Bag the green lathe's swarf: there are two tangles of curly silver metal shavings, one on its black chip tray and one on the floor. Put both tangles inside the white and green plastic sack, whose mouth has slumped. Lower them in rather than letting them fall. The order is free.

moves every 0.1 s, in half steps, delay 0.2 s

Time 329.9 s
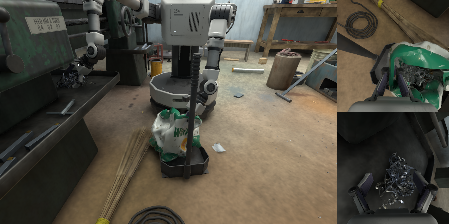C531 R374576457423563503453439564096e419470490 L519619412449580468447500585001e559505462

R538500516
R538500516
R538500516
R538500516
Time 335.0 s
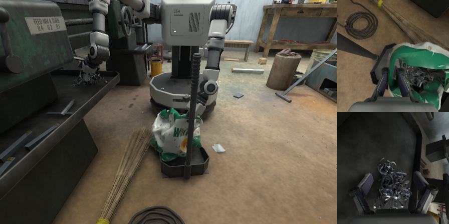C531 R382573464428561533480435573096e427471484 L519619412449580468447500585001e559505462

hold
hold
hold
hold
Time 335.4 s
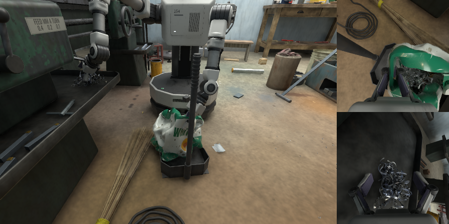C531 R382573464428561533480435573096e427471484 L519619412449580468447500585001e559505462

hold
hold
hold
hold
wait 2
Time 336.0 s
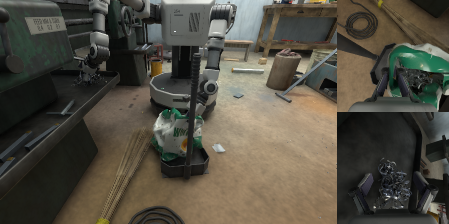C531 R382573464428561533480435573096e427471484 L519619412449580468447500585001e559505462

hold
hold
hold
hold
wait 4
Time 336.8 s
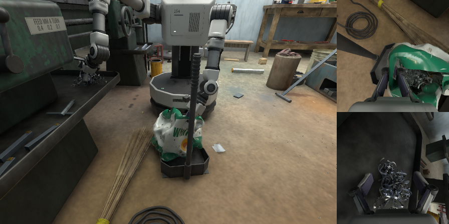C531 R382573464428561533480435573096e427471484 L519619412449580468447500585001e559505462

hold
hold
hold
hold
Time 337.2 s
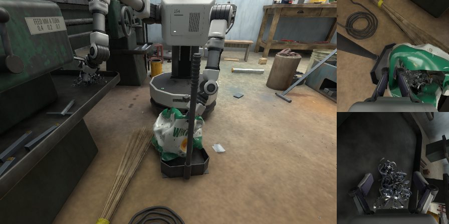C531 R382573464428561533480435573096e427471484 L519619412449580468447500585001e559505462

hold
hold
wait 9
R501500504
R501504508
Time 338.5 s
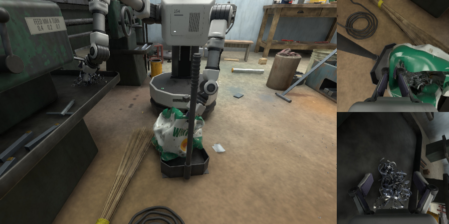C531 R382573464428561533480435573096e427471484 L519619412449580468447500585001e559505462

R500506511503500501500
R498508511
R497506510
R499506509
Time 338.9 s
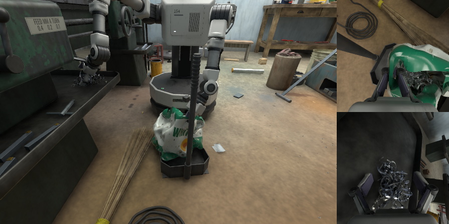C531 R382575466427560534480434573096e427472484 L519619412449580468447500585001e559505462

R499506509
R499506509
R499506509501500502500
hold
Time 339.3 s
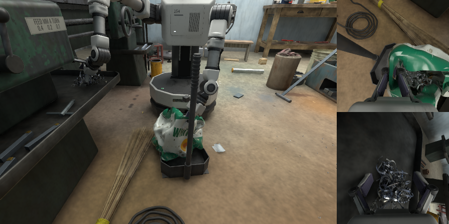C531 R382577467427560534480434573096e426473484 L519619412449580468447500585001e559505462

hold
hold
hold
hold
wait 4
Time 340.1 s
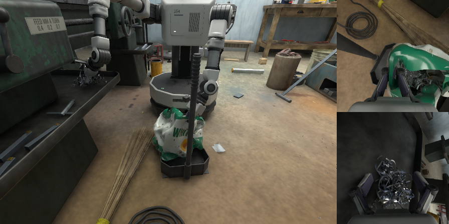C531 R381577468427559534480434572096e426474484 L519619412449580468447500585001e559505462

hold
hold
hold
hold
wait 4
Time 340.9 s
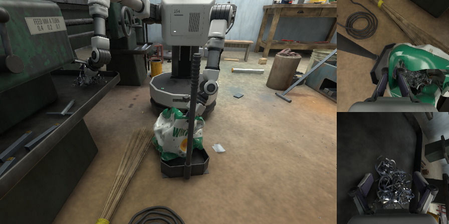C531 R381577468427559534480434572096e426474484 L519619412449580468447500585001e559505462

hold
hold
hold
hold
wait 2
